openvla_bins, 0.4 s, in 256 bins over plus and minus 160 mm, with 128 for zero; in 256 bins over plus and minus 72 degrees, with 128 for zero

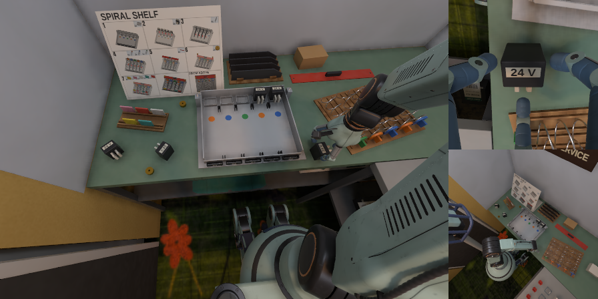R 346 -7 606, 0 43 90, 31 -86 41, 64, tips 0 -39 147, 35 20 147, -35 20 147. Base. Camera 602, 0 -43 -90

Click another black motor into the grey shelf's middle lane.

128 128 128 128 128 128 85 128 132 128 125 126 128 132 127 128 128 128 128
